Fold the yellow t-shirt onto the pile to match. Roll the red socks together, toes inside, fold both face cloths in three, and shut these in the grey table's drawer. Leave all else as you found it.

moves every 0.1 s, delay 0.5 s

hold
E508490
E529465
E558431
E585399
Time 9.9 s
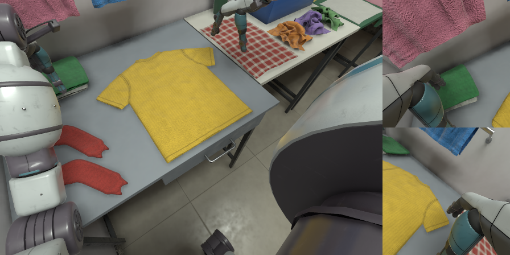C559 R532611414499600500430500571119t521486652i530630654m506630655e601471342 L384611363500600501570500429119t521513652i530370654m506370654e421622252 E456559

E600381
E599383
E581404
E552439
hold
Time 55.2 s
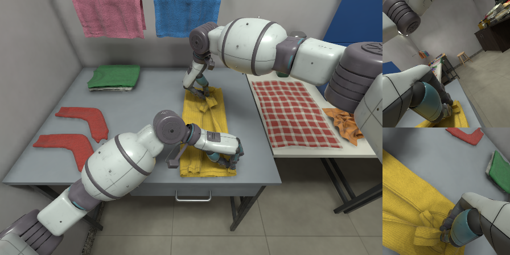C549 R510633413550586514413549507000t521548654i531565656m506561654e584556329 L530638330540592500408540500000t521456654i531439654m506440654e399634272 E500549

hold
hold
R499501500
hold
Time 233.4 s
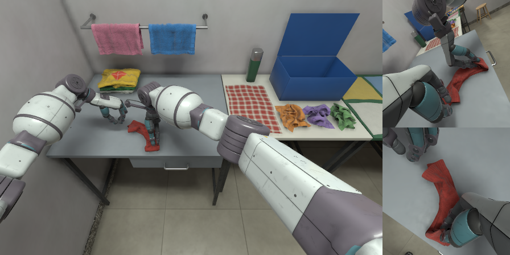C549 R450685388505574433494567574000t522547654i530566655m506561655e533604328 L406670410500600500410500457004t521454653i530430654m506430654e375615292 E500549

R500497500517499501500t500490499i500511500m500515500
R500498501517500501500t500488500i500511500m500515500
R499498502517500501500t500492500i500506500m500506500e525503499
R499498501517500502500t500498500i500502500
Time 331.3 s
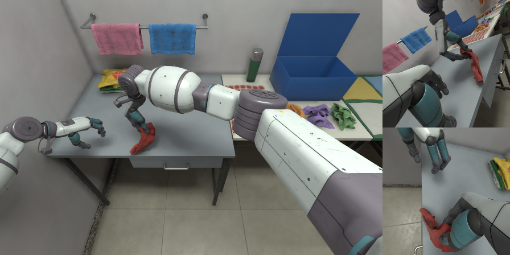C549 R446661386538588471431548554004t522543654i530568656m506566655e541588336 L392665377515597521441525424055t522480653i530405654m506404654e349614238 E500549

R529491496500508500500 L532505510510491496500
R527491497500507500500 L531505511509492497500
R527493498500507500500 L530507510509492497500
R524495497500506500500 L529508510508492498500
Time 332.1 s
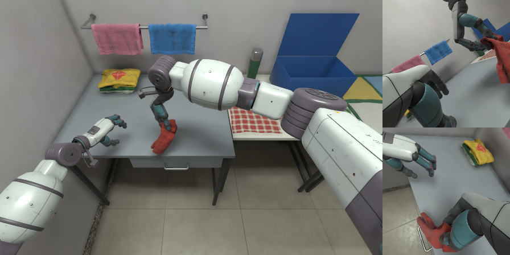C549 R471650382526589463448545573004t521543654i530568656m506566655e574587335 L417666386521582553469557424055t522480653i530405654m506404654e372640228 E500549

R514499499500504500500 L519506507505495499500
R513499499500503500500 L518505506504496499500
R512500499500503500500 L516505506504497499500
R508500499 L510502504502498499500
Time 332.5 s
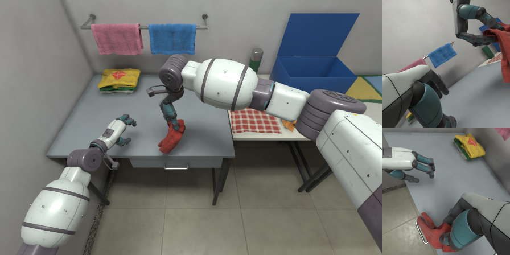C549 R480648381523589462454545577004t521543654i530568656m506566655e583587333 L427668390518576562478565427055t522480653i530405654m506404654e391652227 E500549

hold
hold
hold
hold
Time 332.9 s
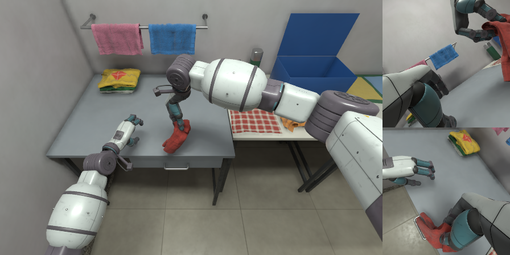C549 R485648381521590461458544579004t521543654i530568656m506566655e589586331 L434671393515572568484570430055t522480653i530405654m506404654e406659227 E500549

hold
hold
R501500501
hold
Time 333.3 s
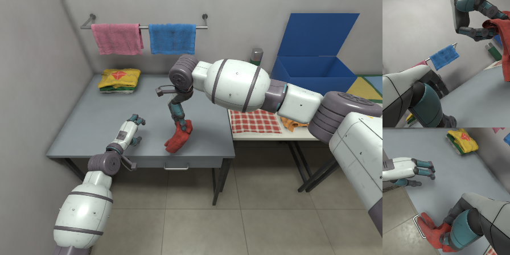C549 R487648381520590461459544580004t521543654i530568656m506566655e591586331 L436671394515571569485571431055t522480653i530405654m506404654e411660227 E500549

hold
hold
hold
hold
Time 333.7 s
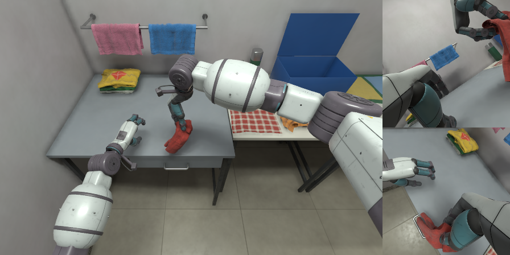C549 R487648381520590460459544580004t521543654i530568656m506566655e591586331 L436671394515571569485571431055t522480653i530405654m506404654e410660227 E500549

hold
hold
hold
hold
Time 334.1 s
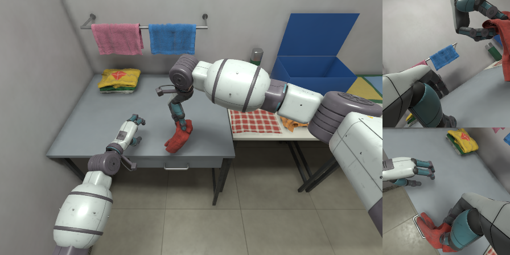C549 R487648381520590461459544580004t521543654i530568656m506566655e591586331 L436671394515571569485571431055t522480653i530405654m506404654e411660227 E500549

hold
hold
hold
hold
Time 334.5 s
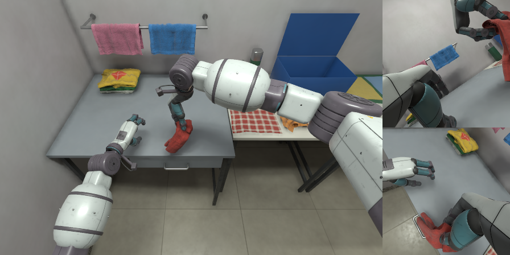C549 R487648381520590461459544580004t521543654i530568656m506566655e591586331 L436671394515571569485571431055t522480653i530405654m506404654e411660227 E500549

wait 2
B498499500
B490495500
R500499499 B479488500
B467482499
B458476499
B449472499
R501499498501500501500 B444469499
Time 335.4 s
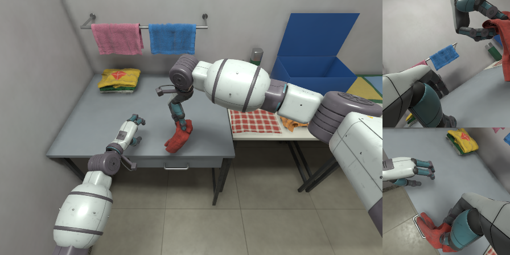C549 R487648381520590460459544580004t521543654i530568656m506566655e591586330 L436671394515571569485570431055t522480653i530405654m506404654e411660227 E500549

B440467499
B439466499
B440466500
B443469499
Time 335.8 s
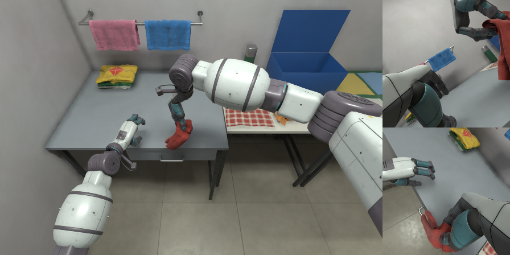C549 R487648381520589460459545580004t521543654i530568656m506566655e589586333 L436671394515571569485570431055t522480653i530405654m506404654e409660229 E500549

B449472499
B457476499
B466481500
B477487500
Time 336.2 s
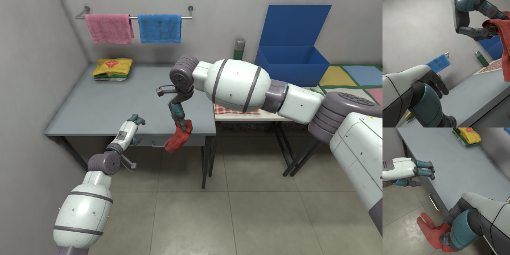C549 R487648381520590461459544580004t521543654i530568656m506566655e589586333 L436671394515571569485571431055t522480653i530405654m506404654e409660230 E500549

L499503502500500500500 B488494500
hold
L498503503
hold
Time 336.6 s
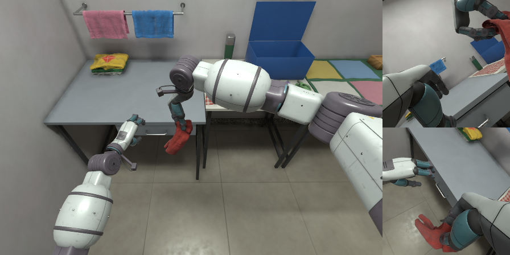C549 R487647381519590461459543580004t521543654i530568656m506566655e590587333 L435671395515571569485571431055t522480653i530405654m506404654e409660230 E500549

hold
hold
hold
hold
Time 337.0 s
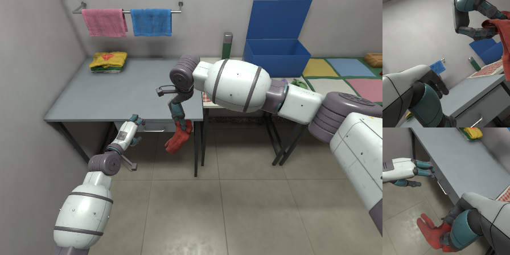C549 R487647381519590461459543580004t521543654i530568656m506566655e591586331 L436671394515570569485571431055t522480653i530405654m506404654e410660227 E500549

hold
hold
hold
hold
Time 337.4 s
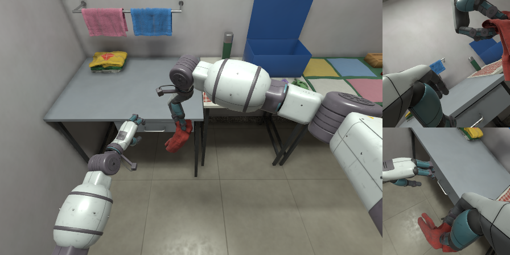C549 R487648381520590461459544580004t521543654i530568656m506566655e591586331 L436671394515571569485571431055t522480653i530405654m506404654e410660227 E500549

hold
hold
hold
hold
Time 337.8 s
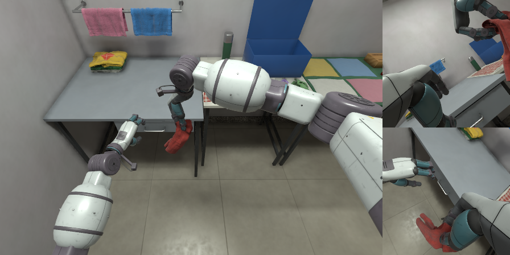C549 R487648381520590461459544580004t521543654i530568656m506566655e591586330 L436671394515571569485571431055t522480653i530405654m506404654e411660227 E500549

hold
hold
hold
hold
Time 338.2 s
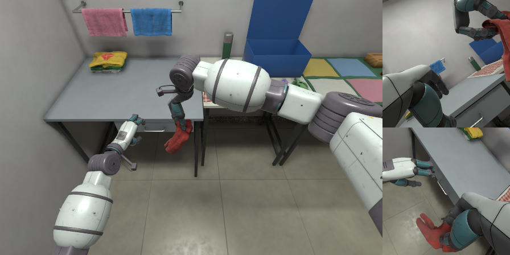C549 R487648381520590461459544580004t521543654i530568656m506566655e591586330 L436671394515571569485571431055t522480653i530405654m506404654e410660227 E500549

hold
hold
hold
hold
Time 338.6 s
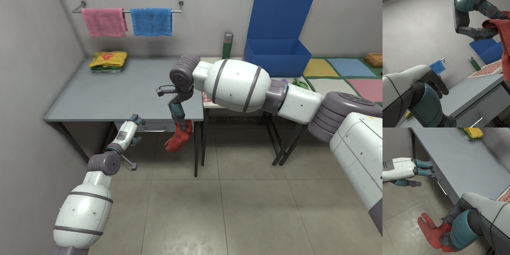C549 R487648381520590461459544580004t521543654i530568656m506566655e591586330 L436671394515571569485571431055t522480653i530405654m506404654e410660227 E500549

hold
L500501500t500499500
L501507502501499500500t500495500i500503500m500503500
L503514505503498500500t500492500i500506500m500507500
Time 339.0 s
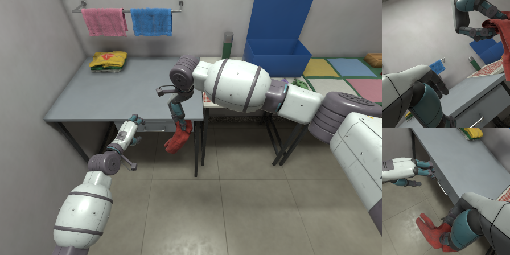C549 R487648381520590461459544580004t521543654i530568656m506566655e591586330 L436671394515571569485571431055t522480653i530405654m506404654e410660227 E500549

L504520508505498499500t500489500i500510500m500510500
L505523510506497499500t500498500i500500501m501500500
L505528513506496499500t500494499i500502500m500501500
L507533516507496499500t499500500m500502500
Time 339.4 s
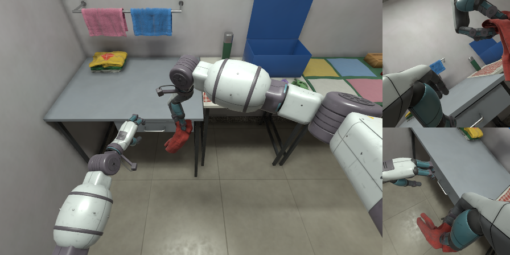C549 R487648381520590461459544580004t521543654i530568656m506566655e591586330 L436671394515571569485571431055t522480653i530405654m506404654e410660227 E500549

L506536520509495499500t500497500i500505500
L506538523510495499500m500505500
L508539525510494499500t500499500i500499500m500501500
L507537527510494499500t500494499i500503499m500502499
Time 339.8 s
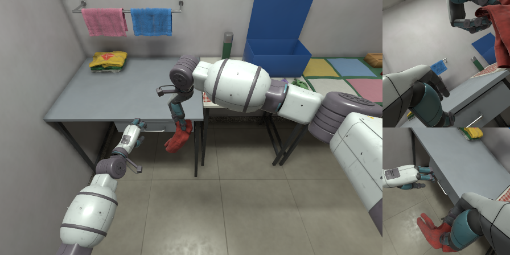C549 R487648381520590461459544580004t521543654i530568656m506566655e591586330 L437679398513566574489575435040t522471653i530411655m506410654e410660229 E500549

L507533527509495499500t500499500i500502500m500501500
L505529527508495500500t500498500i500503500
L504522525506496500500t501494499i500505500m500503500
L504517522504497500500t500502500i500500501m500500501
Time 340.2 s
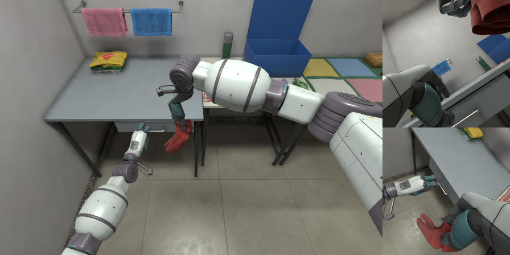C549 R487648381520590461459544580004t521543654i530568656m506566655e591586330 L439694407509556583494583445034t521469653i530414655m506415654e410659238 E500549

L501511520502497500500i500499500m500499500
L502508517
L501504510
hold
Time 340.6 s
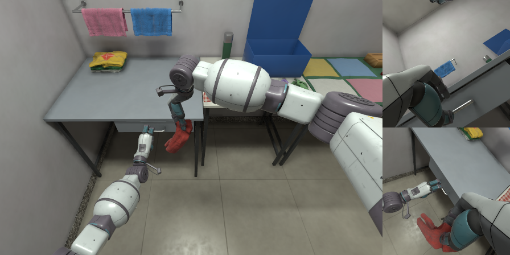C549 R487648381520590461459544580004t521543654i530568656m506566655e591586330 L441706418503544590499590456030t521466653i530416654m506416654e417657256 E500549

hold
hold
hold
hold
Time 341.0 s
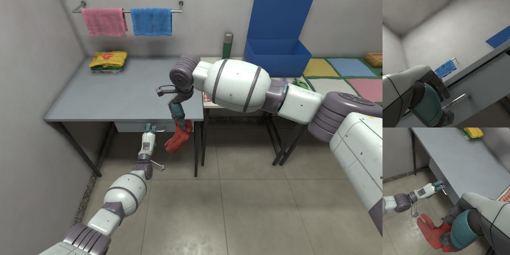C549 R487648381520590461459544580004t521543654i530568656m506566655e591586330 L441710426500541591500591459031t521468653i530416654m506415654e424654270 E500549

hold
L500501502t500500501m500501500
L500501503t500496500i500504500m500504500
L500501503
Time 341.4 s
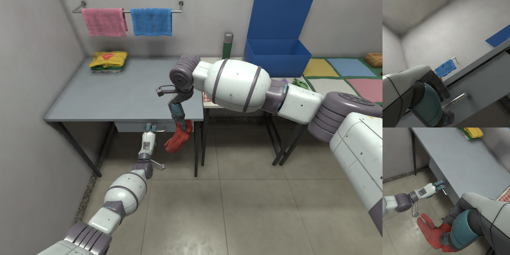C549 R487648381520590461459544580004t521543654i530568656m506566655e591586331 L441710426500542591500591458032t521468653i530416654m506415654e425654271 E500549

Lt500495500i500504500m500504500
Lt500496500i500504500m500504500
Lt500497500i500504500m500504500
Lt500496500i500504500m500504500
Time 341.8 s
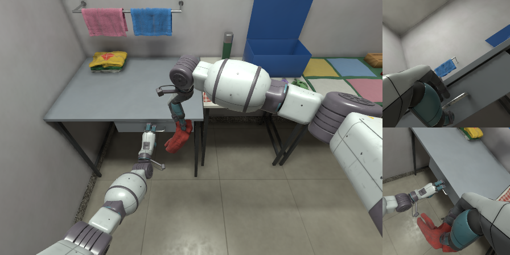C549 R487648381520590461459544580004t521543654i530568656m506566655e591586330 L441711426500542591500591458032t521468653i530416654m506416654e425654271 E500549

Lt500496500i500504500m500505500
Lt500496500i500504500
Lt500496500i500504500m500505500
Lt500496500i500504500m500505500
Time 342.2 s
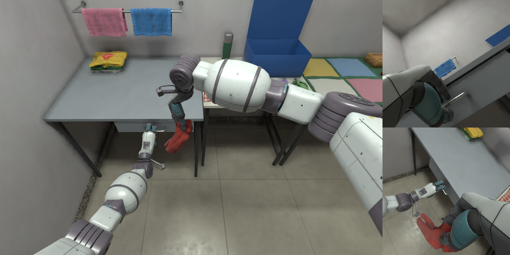C549 R487648381520590461459544580004t521543654i530568656m506566655e591586330 L441711427500542591500591458021t521463653i530422654m506421654e425653273 E500549

Lt500496500i500504500m500505500
Lt500501500i500505500m500505500
Lt500493498i500504499m500502499
Lt502479493i499512495m500505497
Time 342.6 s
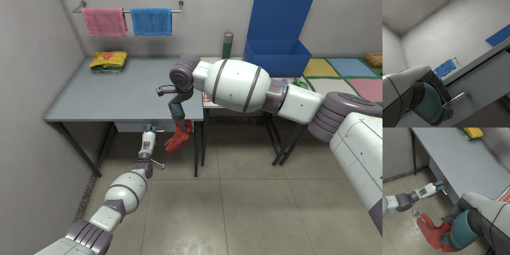C549 R487648381520590461459544580004t521543654i530568656m506566655e591586330 L441711427500542591500591458011t522458653i530427654m506426654e425653272 E500549

Lt504466486i499519491m501509495
Lt504464484i499522490m501511494
Lt504465484i500523490m501513494
L500499498
